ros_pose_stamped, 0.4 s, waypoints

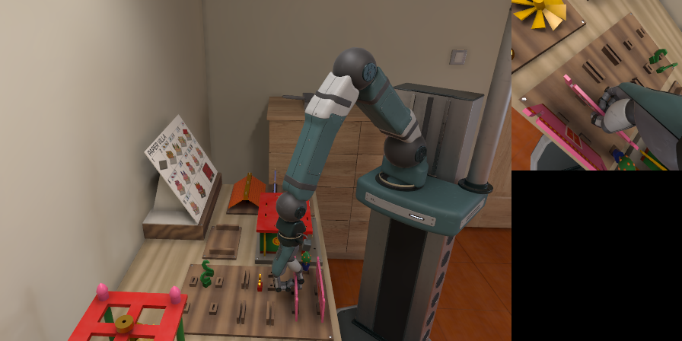R 443 -50 49, -43 42 -80, 57 -56 -60, 0, tips 19 56 117, 23 64 94, 5 66 99. Base. Camera 1067 432 745, -63 -66 -42, -72 69 -1
pose: {position: {x: 0.4434, y: -0.0503, z: 0.0486}, orientation: {x: -0.873, y: -0.369, z: 0.124, w: 0.293}}
gripper: {position: 0.0000}
thumb: {thumb_x: 0.0187, thumb_y: 0.0556, thumb_z: 0.1173}
index: {index_x: 0.0229, index_y: 0.0637, index_z: 0.0940}
middle: {middle_x: 0.0049, middle_y: 0.0660, middle_z: 0.0992}
base: {forward: 0.0000, left: 0.0000, turn_left: 0.000}

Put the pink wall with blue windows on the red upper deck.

pose: {position: {x: 0.4431, y: -0.0500, z: 0.0535}, orientation: {x: -0.873, y: -0.369, z: 0.125, w: 0.293}}
thumb: {thumb_x: 0.0198, thumb_y: 0.0662, thumb_z: 0.1109}
index: {index_x: 0.0229, index_y: 0.0635, index_z: 0.0941}
middle: {middle_x: 0.0049, middle_y: 0.0647, middle_z: 0.0989}
base: {forward: 0.0003, left: 0.0000, turn_left: 0.000}
